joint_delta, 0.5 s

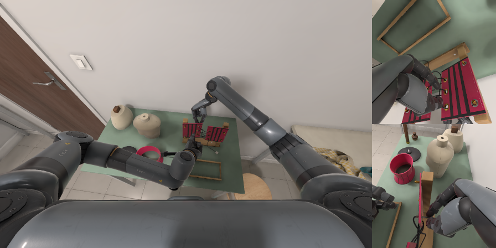R joints 39 31 -37 88 75 -88 -11, 515 -73 1017, -49 -8 -87, 37 88 -29, 0, tips 17 37 123, 24 52 124, 6 45 65, -13 42 57. L joints 45 38 -101 121 -13 -71 -60, 419 -42 1012, 97 -20 -14, 20 30 93, 5, tips 17 -31 124, 25 -61 125, 6 -44 75, -13 -41 66. Torso joints 832. Head 0 56. Camera 121 0 1576, 56 0 -83, 0 -100 0

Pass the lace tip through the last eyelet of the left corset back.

R550528527541457512511500t501505499i500494497m500500500r500500501 L452616446574390530531499t500500500i500500500m500500500r500500500
